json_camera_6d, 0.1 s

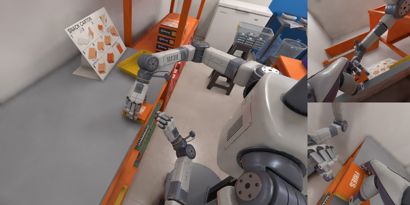R -68 35 706, -11 68 73, -35 66 -67, 96, tips 16 -14 122, 21 103 125, 4 100 126, -13 100 122, -28 96 106. L 17 66 731, -76 -45 47, -2 74 68, 10, tips 15 -28 124, 15 -64 125, 6 -43 74, -10 -40 66, -22 -39 60. Base. Camera 579, 11 -68 -72
{"right": {"position": [-0.068, 0.035, 0.706], "rotation": [0.930, 0.328, -0.169, -0.353, 0.657, -0.667], "gripper": 0.096, "thumb": [0.016, -0.014, 0.122], "index": [0.021, 0.103, 0.125], "middle": [0.004, 0.100, 0.126], "ring": [-0.013, 0.100, 0.122], "little": [-0.028, 0.096, 0.106]}, "left": {"position": [0.017, 0.066, 0.731], "rotation": [0.651, -0.502, 0.569, -0.022, 0.737, 0.675], "gripper": 0.010, "thumb": [0.015, -0.028, 0.124], "index": [0.015, -0.064, 0.125], "middle": [0.006, -0.043, 0.074], "ring": [-0.010, -0.040, 0.066], "little": [-0.022, -0.039, 0.060]}, "base": [0.000, 0.000, 0.000]}

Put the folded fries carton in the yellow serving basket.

{"right": {"position": [-0.068, 0.012, 0.696], "rotation": [0.910, 0.362, -0.203, -0.400, 0.633, -0.663], "gripper": 0.086, "thumb": [0.016, 0.005, 0.127], "index": [0.021, 0.090, 0.128], "middle": [0.004, 0.098, 0.126], "ring": [-0.012, 0.097, 0.122], "little": [-0.028, 0.098, 0.106]}, "left": {"position": [0.029, 0.068, 0.728], "rotation": [0.651, -0.498, 0.573, -0.012, 0.748, 0.664], "gripper": 0.010, "thumb": [0.015, -0.029, 0.124], "index": [0.015, -0.065, 0.125], "middle": [0.006, -0.043, 0.074], "ring": [-0.010, -0.040, 0.066], "little": [-0.021, -0.039, 0.060]}, "base": [0.000, 0.000, 0.000]}
